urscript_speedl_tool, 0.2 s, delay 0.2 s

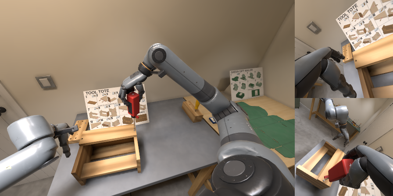R -65 290 402, -2 100 0, -98 -2 -20, 35, tips 7 20 122, 26 71 124, 6 71 124, -14 43 56. L -345 434 294, -1 100 -1, 48 0 -88, 96, tips 16 11 122, 29 -104 124, 6 -104 124, -18 -105 121. Base. Head -32 34. Camera 648, 0 56 83, 100 0 0

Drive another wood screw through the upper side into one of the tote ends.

speedl(in_tool([0.003, 0.000, 0.007, 0.00, 0.00, 0.00]), a=5) # right
rq_move(201) # right
set_thumb([0.000, 0.000, 0.000]) # right
set_index([0.000, 0.000, 0.000]) # right
set_middle([0.000, 0.000, 0.000]) # right
set_ring([0.000, 0.000, 0.000]) # right
speedl(in_tool([0.000, 0.000, 0.000, 0.00, 0.00, 0.00]), a=5) # left
rq_move(0) # left
set_thumb([0.000, 0.000, 0.000]) # left
set_index([0.000, 0.000, 0.000]) # left
set_middle([0.000, 0.000, 0.000]) # left
set_ring([0.000, 0.000, 0.000]) # left
set_base([0.000, 0.000, 0.00])
set_head([0.00, 0.00])
